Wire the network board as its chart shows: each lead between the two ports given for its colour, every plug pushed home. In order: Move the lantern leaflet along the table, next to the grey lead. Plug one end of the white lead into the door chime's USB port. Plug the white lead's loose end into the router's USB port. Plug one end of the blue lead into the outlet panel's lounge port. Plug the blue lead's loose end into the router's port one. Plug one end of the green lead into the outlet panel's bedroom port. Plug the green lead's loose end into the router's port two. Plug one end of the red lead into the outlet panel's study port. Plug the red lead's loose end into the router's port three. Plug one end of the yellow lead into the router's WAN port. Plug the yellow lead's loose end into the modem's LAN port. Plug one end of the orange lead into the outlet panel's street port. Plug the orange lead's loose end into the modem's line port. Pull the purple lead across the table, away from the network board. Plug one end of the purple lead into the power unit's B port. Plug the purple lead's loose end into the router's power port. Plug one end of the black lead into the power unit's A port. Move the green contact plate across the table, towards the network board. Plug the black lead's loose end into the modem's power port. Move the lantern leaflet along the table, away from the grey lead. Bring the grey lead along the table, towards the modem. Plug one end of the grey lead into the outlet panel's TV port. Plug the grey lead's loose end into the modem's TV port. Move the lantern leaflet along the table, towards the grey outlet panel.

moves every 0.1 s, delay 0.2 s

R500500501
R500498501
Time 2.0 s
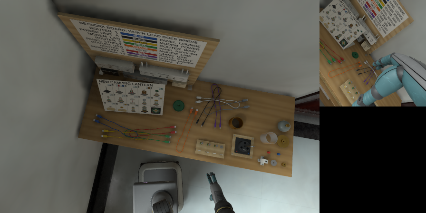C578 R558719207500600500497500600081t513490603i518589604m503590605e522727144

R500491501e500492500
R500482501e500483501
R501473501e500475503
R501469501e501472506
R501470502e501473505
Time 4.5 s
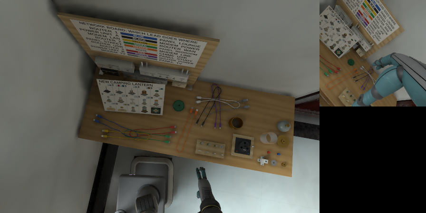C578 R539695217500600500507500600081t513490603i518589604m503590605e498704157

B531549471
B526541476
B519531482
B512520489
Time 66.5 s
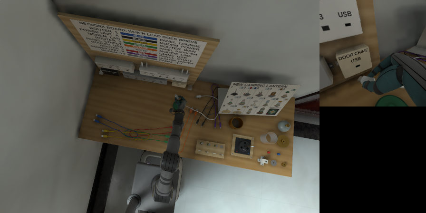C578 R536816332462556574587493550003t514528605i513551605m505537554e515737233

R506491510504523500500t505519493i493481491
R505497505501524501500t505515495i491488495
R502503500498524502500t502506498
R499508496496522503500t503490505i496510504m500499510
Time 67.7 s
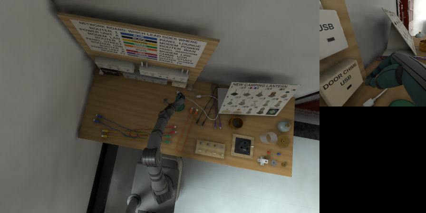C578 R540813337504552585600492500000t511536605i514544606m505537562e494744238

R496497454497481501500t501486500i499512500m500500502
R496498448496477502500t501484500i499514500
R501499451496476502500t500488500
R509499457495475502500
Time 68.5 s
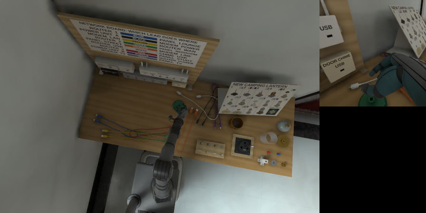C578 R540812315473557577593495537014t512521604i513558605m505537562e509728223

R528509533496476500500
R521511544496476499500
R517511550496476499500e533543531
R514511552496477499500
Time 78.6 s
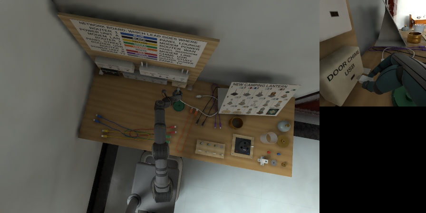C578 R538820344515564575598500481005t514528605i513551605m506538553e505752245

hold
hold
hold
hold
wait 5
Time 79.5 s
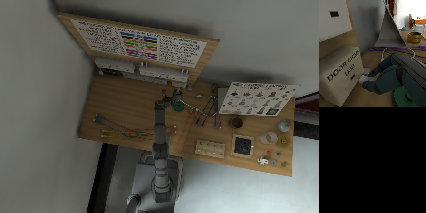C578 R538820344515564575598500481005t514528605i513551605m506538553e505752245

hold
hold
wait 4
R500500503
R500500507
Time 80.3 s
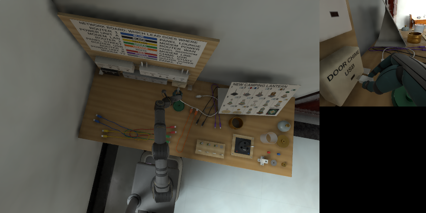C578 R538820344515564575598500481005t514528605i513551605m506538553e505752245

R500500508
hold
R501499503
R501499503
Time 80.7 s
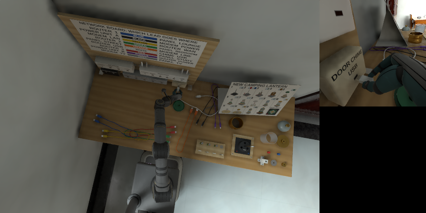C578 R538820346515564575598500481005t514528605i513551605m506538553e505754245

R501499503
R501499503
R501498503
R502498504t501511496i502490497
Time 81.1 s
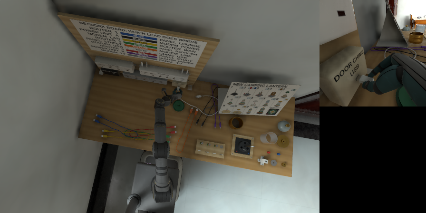C578 R538820347515564575598500481005t514528605i513551605m506538553e505755246

Rt501513496i502488496
Rt502514495i503486495
Rt503516494i503484494
Rt503518493i502482493
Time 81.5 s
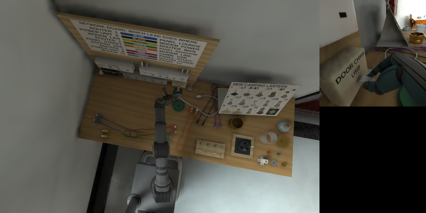C578 R538820347515564575598500481004t512528604i513552605m506538553e506755246

Rt503519493i502480492
Rt504519493
hold
R500500501500501500500
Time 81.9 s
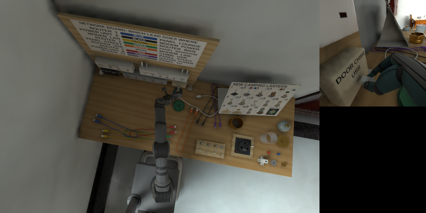C578 R538820347515564575598500481003t512529604i513551605m506538553e506755246

R499500501500503501500
R498500501500505502500
R498500501501507503500
R499500501501506503500
R500500502
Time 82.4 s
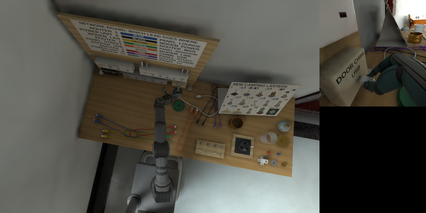C578 R538820347516564575598501478004t512529604i513551605m506538553e506756247

hold
hold
hold
hold
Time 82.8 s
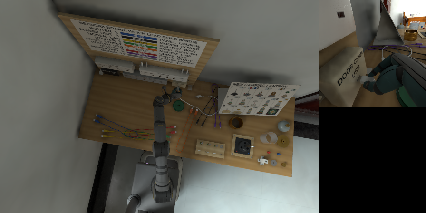C578 R537820347519564574596503473004t512529604i513551605m506538553e506758247

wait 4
Rt506527488i505473487
Rt506530485i506470484
R501500503
R501500505t506530485
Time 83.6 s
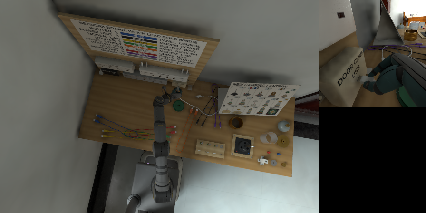C578 R537820347519564574596504473003t512529604i513551605m506538553e506758247

R501501506
R501501507
R501501508
R501501508
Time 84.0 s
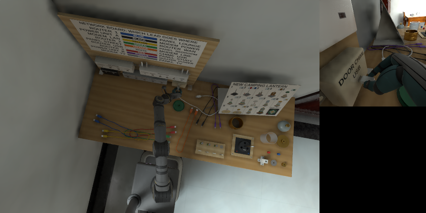C578 R537819348519564574596503473003t512530604i513551605m506538553e506758248

R500501509
R500501510
hold
R501502507500500500500t509529485
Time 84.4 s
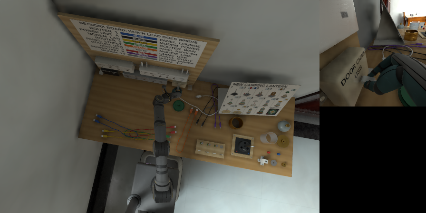C578 R537820349519564574596503472002t511530604i513552605m506538553e506760248

hold
hold
hold
hold
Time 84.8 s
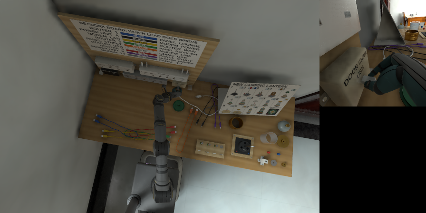C578 R538820350519564574596503472002t511530604i513552605m506538553e506761249

R501501502t507522490i505476489
R502500500500500500500t502508498i501491498
R502500499t500499500i500501500
R502499499t500499500i500501500
R500496492t500498500i500501500
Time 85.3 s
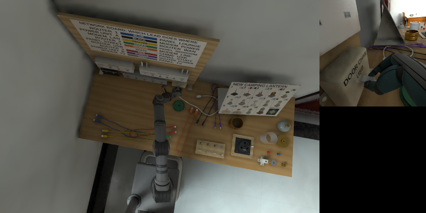C578 R538819350519564574596503472003t511530604i513553606m506538553e506761248

R498493483t500498500i500502500
R495488469t501494500i500505500m500500501
R493486458t501494500i500504499m500500502e491455476
R492486452i500501499m500499505e490454471
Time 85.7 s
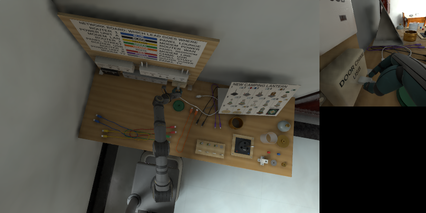C578 R537818347519564574596503472007t511527604i513556606m506538553e506757247

R492488452m500500505
R495492465t501499500m500500505
hold
hold
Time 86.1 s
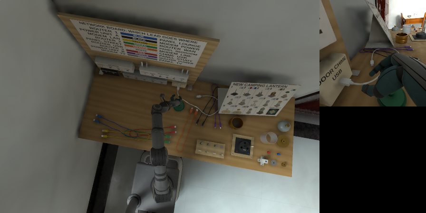C578 R534814332519564574596503473014t512522604i513558605m506538557e503743239

Rm500500502
hold
hold
R497495485499497500500
R494491473497493500500m500499501
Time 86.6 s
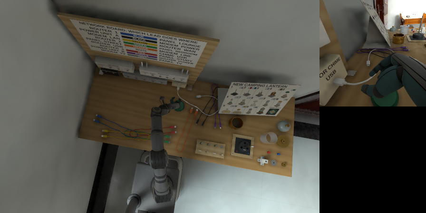C578 R534813329519564574596503472014t513521604i513558605m506537561e502739236

R494490476496486499500
R497493490494481499500
R499497506493478498500
R500497512492477497500
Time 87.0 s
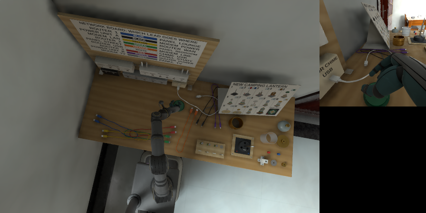C578 R532811322513566574598502481013t513521604i513558605m506537562e502734230

R500497513493477497500
R500497513493476496500
R500498512493476496500
R500498510493476495500
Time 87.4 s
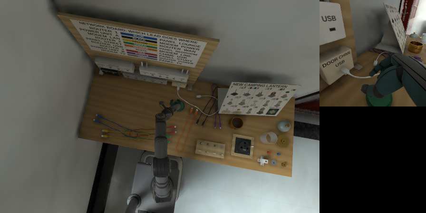C578 R531810325498572570600499504013t513521604i513558605m506537562e505731227

R500498508494477494500
R501498506494477494500
R501498504494477494500
R501498503493477494500
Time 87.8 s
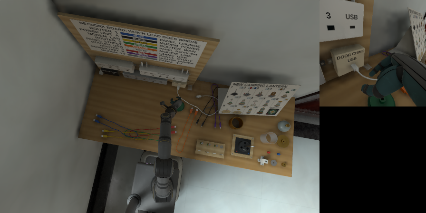C578 R531810329483578560594494534013t513521604i513558605m506537562e508731227

R501498500494477493500
R501499499494477493500
R502499496494477492500
R502499495494477492500
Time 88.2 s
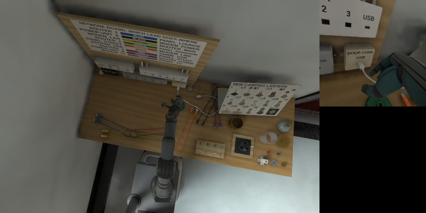C578 R530810329475584548581490558013t513521604i513558605m506537562e510730226

R502499493494477492500
R503500491494477493500
R503500489494477493500
R504501487494477493500
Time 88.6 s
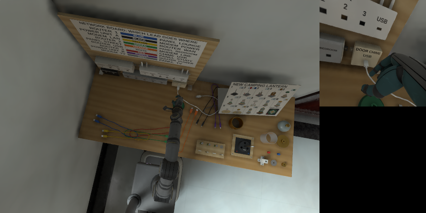C578 R531810327472589535562489578013t513521604i513558605m506537562e514730225

R505501485495477493500
R506501484495477492500
R506501482495477493500
R507501480494476493500
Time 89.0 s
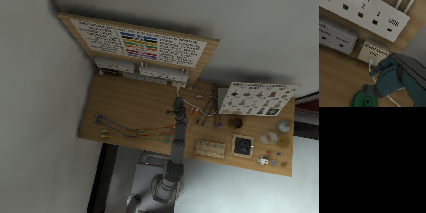C578 R532810322473594522538490592013t513521604i513558605m506537562e519729223

R507501478494476493500
R509501477494476493500
R509501475494477493500
R510501475494478494500
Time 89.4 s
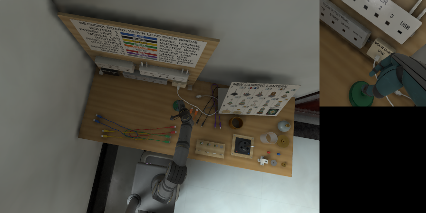C578 R534811315477597509511494599013t513521604i513558605m506537562e522729221

R507501481496484496500
hold
hold
R500500500499500500500
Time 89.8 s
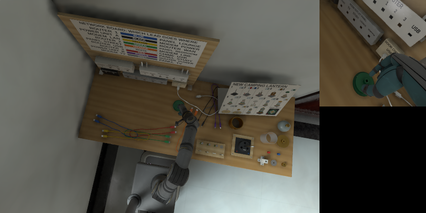C578 R537811307483598499488499599013t513521604i513558605m506537562e524728219

hold
hold
hold
B501496500
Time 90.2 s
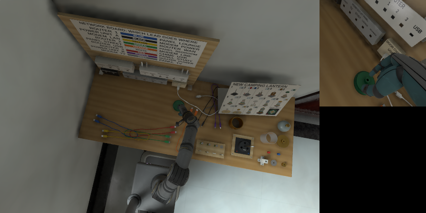C578 R537812307483598498487500599013t513521604i513558605m506537562e524728219

B503485499
B505470498
B507455498
B509445497
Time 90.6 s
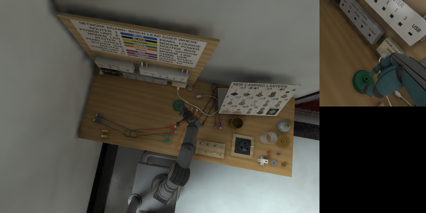C578 R540811307483599498487500599013t513521604i513558605m506537562e526728219

R502500500 B511440497
B510442497
B509450498
B506463498
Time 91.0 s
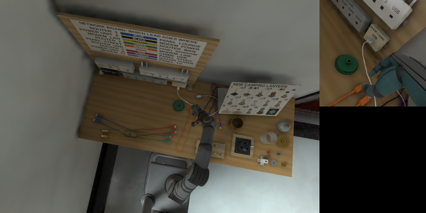C578 R564812306483598498488500599013t513521604i513558605m506537562e547728219

B504479499
hold
hold
hold
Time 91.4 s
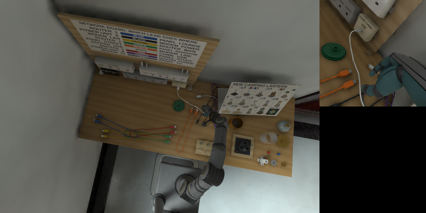C578 R578812306482598498488500599013t513521604i513558605m506537562e563728218

hold
R501500504
R504504523
R507507546500499500500
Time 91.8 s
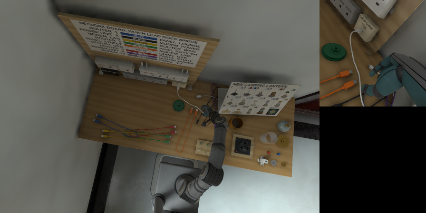C578 R577812306483598498488500599013t513521604i513558605m506537562e564728219

R510511564
R511512571
R510512568
R509510561501500500500
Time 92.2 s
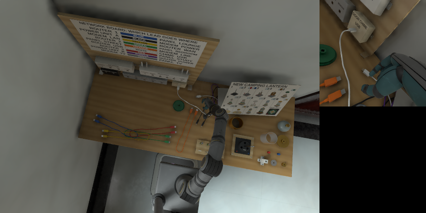C578 R580814320482598497487501599013t513521604i513558605m506537562e566735227

R505507541
R503504521
hold
hold
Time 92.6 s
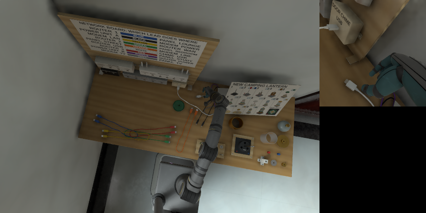C578 R582817339482598497487501599013t513521604i513558605m506537562e568756242

hold
R498512500
R496525499
R495536498500501500500
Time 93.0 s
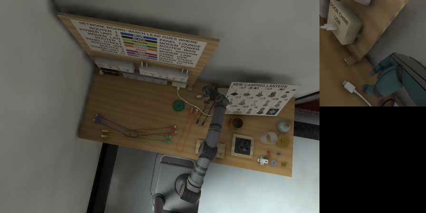C578 R582817339482598498487500599013t513521604i513558605m506537562e568759243

R495537498500502500500
R495534498
R495530499
R496523500
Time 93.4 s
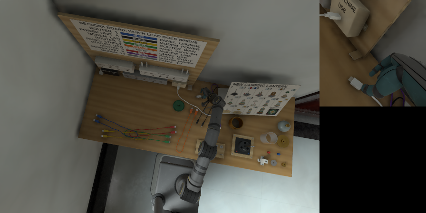C578 R581828339482598498489500599013t513521604i513558605m506537562e568760244

R497517499
R499509499
R500504499
hold
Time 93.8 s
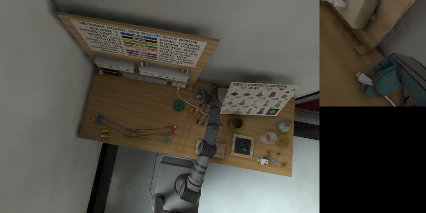C578 R579836339482598498489500599013t513521604i513558605m506537562e569763245

hold
Rt500502500i500499500
Rt500504500i500497500
Ri500497500
Rt500504500i500496500
Rt500503500i500496500
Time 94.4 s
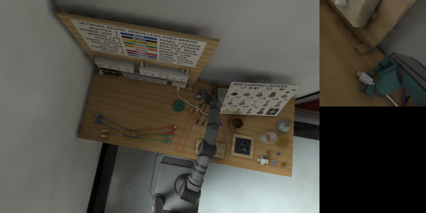C578 R579837339482598498489500599012t513522604i513557605m506537562e569764245

Rt499503500i500496500
Rt499503500i500496500
Rt499500500i500499500
Rt501505498i501495498
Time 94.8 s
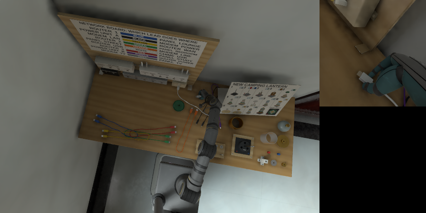C578 R579837339482598498489500599006t513526604i513553605m506537562e569764245

Rt501510497i502490497m500500497
Rt501513496i502488496
hold
Rt501513496i502488496m500500497
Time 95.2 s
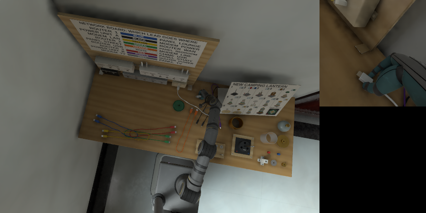C578 R579837339482598498489500599005t513527604i513551605m506537561e569764245

hold
R499499500m500500497
R496496500500502500500
R492492499500504500500m500500497
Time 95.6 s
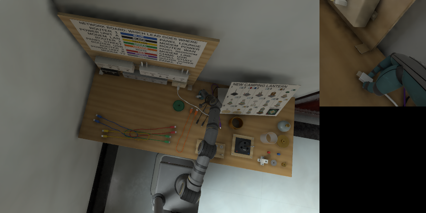C578 R579837339482598498489500599004t513527604i514551605m506537557e569764245

R484492499500508500500
R476495498500511500500
R469498498500514500500m500501498
R466499498500515500500
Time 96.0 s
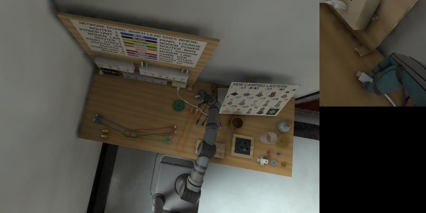C578 R577835339482598499493500600004t513527604i514551605m506537554e567760244

R468499498500515500500
R472499498500513500500
R480502498500510500500
R487505498500507500500
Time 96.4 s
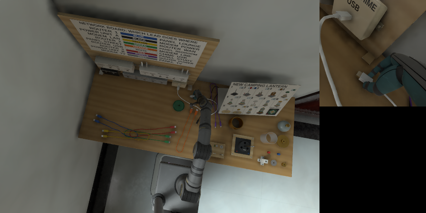C578 R567835338482598502509500600004t513528604i514551605m506538552e558753244

R493506499
hold
Rt503512496
hold
